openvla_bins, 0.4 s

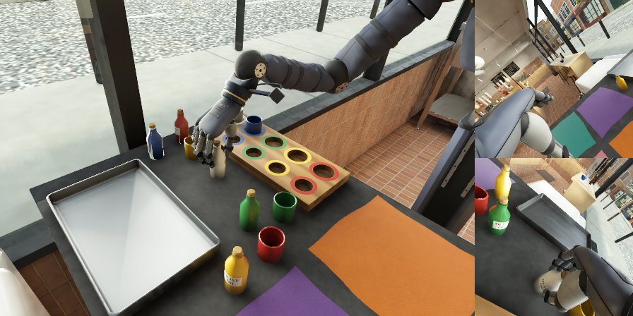R -46 -1 701, -4 80 60, -74 38 -55, 32, tips 15 23 124, 21 70 125, 4 70 125, -13 65 122, -28 67 109. L 419 32 249, -41 83 37, 77 10 63, 96, tips 15 12 123, 21 -106 124, 4 -106 125, -13 -107 122, -28 -104 102. Base. Camera 479, 4 -80 -60

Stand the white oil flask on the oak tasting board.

129 110 114 128 128 128 45 128 131 127 127 127 128 128 127 128 128 128 128 128 127 128 128 128 128 128 128 128 255 128 128 128 128 128 128 128 128 128 128 128 128 128 128 128 128 128 128
